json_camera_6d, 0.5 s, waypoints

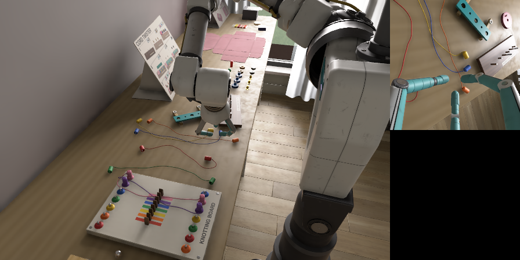R 69 2 949, 8 36 93, 86 -50 12, 26, tips 0 -19 199, 16 9 200, -17 10 199. Base. Camera 645, 1 -81 -59
{"arm": {"position": [0.069, 0.002, 0.949], "rotation": [-0.511, -0.785, 0.351, 0.856, -0.504, 0.119], "gripper": 0.026, "thumb": [0.000, -0.019, 0.199], "index": [0.016, 0.009, 0.200], "middle": [-0.017, 0.010, 0.199]}, "base": [0.000, 0.000, 0.000]}

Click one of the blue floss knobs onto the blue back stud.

{"arm": {"position": [0.089, -0.028, 1.045], "rotation": [-0.417, -0.903, 0.106, 0.902, -0.425, -0.075], "gripper": 0.026, "thumb": [0.000, -0.019, 0.200], "index": [0.016, 0.009, 0.199], "middle": [-0.017, 0.010, 0.199]}, "base": [0.000, 0.000, 0.000]}
